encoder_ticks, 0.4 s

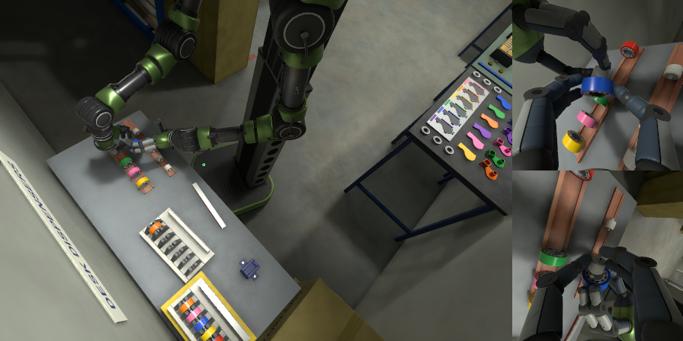R joints -30 26 60 4 -78 159, 512 11 963, -34 -39 -86, -54 -67 51, 14, tips 0 -17 145, 12 10 144, -12 18 146. L joints -20 -18 92 44 -39 5, 478 36 954, 91 -27 -31, -41 -64 -65, 41, tips 0 30 145, 12 -28 146, -12 -28 146. Torso joints 828. Base. Camera 437 651 1916, -32 -34 -89, -90 40 17
1707,2349,2730,2095,1159,3858,14,0,-17,145,12,10,144,-12,18,146,1824,1840,3092,2554,1607,2102,41,0,30,145,12,-28,146,-12,-28,146,828,0,0,2048

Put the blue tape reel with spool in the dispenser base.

1702,2352,2720,2114,1158,3855,0,0,-11,143,12,11,144,-12,7,143,1824,1840,3092,2554,1607,2102,26,0,22,142,12,-22,145,-12,-21,145,828,0,0,2048
